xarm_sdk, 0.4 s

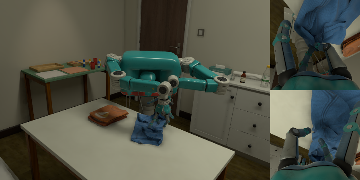R 484 61 67, 2 0 -100, -76 -64 -2, 30, tips 0 -22 123, 96 0 109, 0 22 123, -97 0 108. L 308 61 73, -6 -33 -94, 89 -44 9, 0, tips 0 4 123, 76 0 121, 0 -8 121, -85 0 118. Base. Camera 1594 -90 655, -94 -1 -33, -2 100 3
right.set_servo_cartesian([483.8, 61.1, 66.7, -179.1, -0.8, -49.9])
right.set_gripper_position(203)
right.move_thumb(0.0, -21.8, 123.1)
right.move_index(95.9, 0.0, 108.9)
right.move_middle(0.0, 21.8, 123.3)
right.move_ring(-96.7, 0.0, 108.1)
left.set_servo_cartesian([307.6, 61.0, 72.7, 174.3, 19.1, 62.1])
left.set_gripper_position(0)
left.move_thumb(0.0, 4.3, 123.2)
left.move_index(75.5, 0.0, 121.5)
left.move_middle(0.0, -8.3, 121.2)
left.move_ring(-85.0, 0.0, 117.5)
base.move(0.0, 0.0, 0.0)

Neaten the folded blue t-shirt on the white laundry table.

right.set_servo_cartesian([481.1, 41.5, 89.0, -179.1, -0.8, -59.8])
right.set_gripper_position(205)
right.move_thumb(0.0, -22.1, 123.4)
right.move_index(96.3, 0.0, 108.7)
right.move_middle(0.0, 22.0, 123.1)
right.move_ring(-96.6, 0.0, 108.2)
left.set_servo_cartesian([307.5, 61.2, 72.7, 174.2, 19.1, 62.1])
left.move_thumb(0.0, -18.3, 106.2)
left.move_index(75.2, 0.0, 121.6)
left.move_middle(0.0, 18.5, 99.8)
left.move_ring(-85.7, 0.0, 117.1)
